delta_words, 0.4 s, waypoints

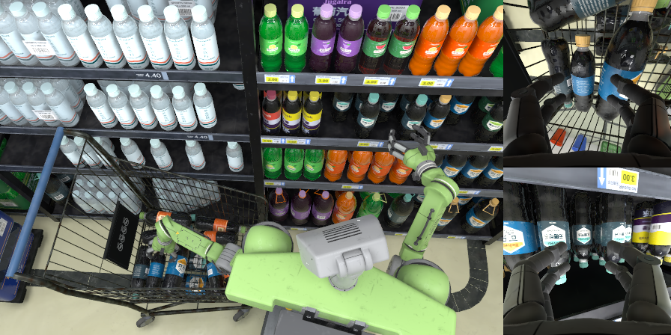R 435 1244 766, -22 25 94, -97 0 -22, 59, tips 19 -37 146, 18 38 147, -18 37 147, -18 -37 146. L -479 1799 538, -29 95 -14, 95 27 -13, 68, tips 18 42 146, 18 -42 147, -18 -42 147, -18 42 146. Base. Camera 2432, -5 88 47, 100 5 0

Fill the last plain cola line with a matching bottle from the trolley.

R right 0 close 1t500499501i500500500m500501500r500499500 L left 23 down 31 near 64 tipleft 1 close 34t500487499i500517498m500517498r500483498 B500500500
